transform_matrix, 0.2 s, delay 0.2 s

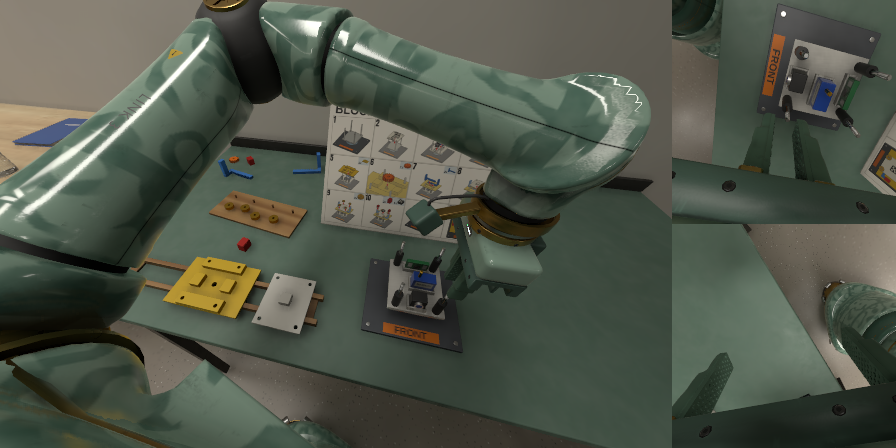R 391 -351 196, 0 0 -100, -100 5 0, 110. L 414 -34 154, -1 0 -100, 96 29 -1, 20. Base. Head 29 46. Camera 190 38 444, 61 33 -72, 48 -88 0
right matrix: -0.049 -0.999 0.001 0.391 -0.999 0.049 0.002 -0.351 -0.002 -0.001 -1.000 0.196; gripper: 0.110
left matrix: -0.289 0.957 -0.007 0.414 0.957 0.289 -0.004 -0.034 -0.001 -0.008 -1.000 0.154; gripper: 0.020
base: 0.000 0.000 0.000
head: 0.499 0.799

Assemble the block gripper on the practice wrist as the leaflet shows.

right matrix: -0.049 -0.999 0.006 0.387 -0.999 0.049 0.002 -0.350 -0.002 -0.006 -1.000 0.198
left matrix: -0.289 0.957 -0.002 0.410 0.957 0.289 -0.004 -0.034 -0.003 -0.003 -1.000 0.156
base: -0.074 -0.022 0.110
head: 0.498 0.800
